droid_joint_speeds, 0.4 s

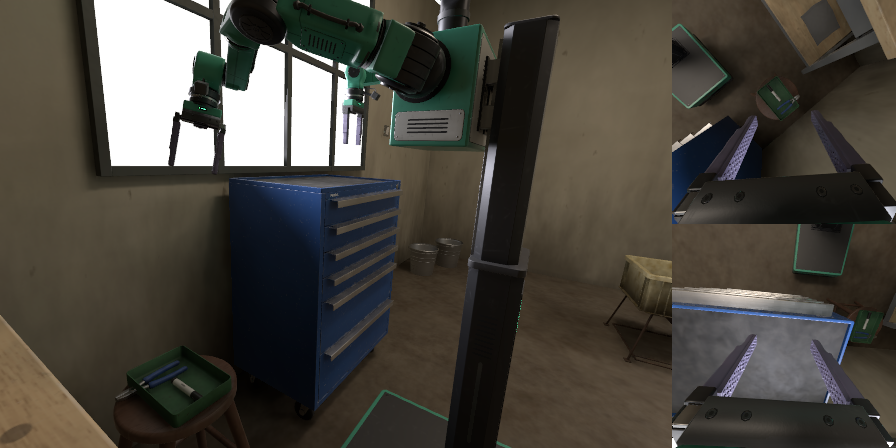R joints -32 130 31 90 -57 84 -160, 441 -254 1129, 0 0 -100, 0 100 0, 80. L joints 113 45 -121 87 97 -88 4, 524 323 1038, -5 26 -96, 55 81 19, 80. Torso joints 820. Camera -155 759 1071, 53 -82 -21, -84 -55 4

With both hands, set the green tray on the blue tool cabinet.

[0.00, 0.00, 0.01, -0.01, 0.00, 0.02, 0.00, 0.00, -0.82, 0.29, -0.03, 0.30, -1.03, 0.36, -1.05, 0.00, -0.006]
